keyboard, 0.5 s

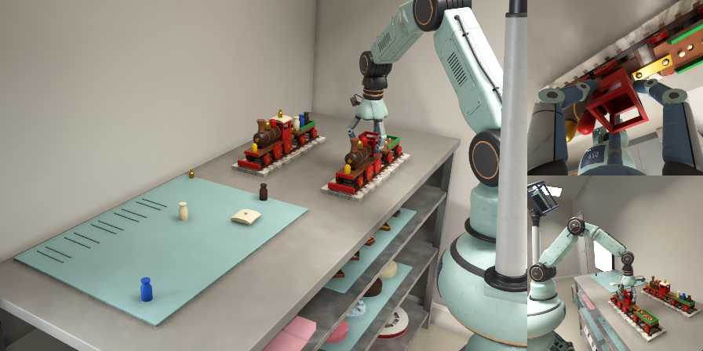R 327 578 1623, 1 100 2, 100 0 -4, 60, tips 0 -39 146, 32 19 147, -33 18 147. Base. Camera 683, 0 39 92, 100 -1 0

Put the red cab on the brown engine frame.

> f9 x14 thumb 0 -4 0 index 4 2 1 middle -4 4 1
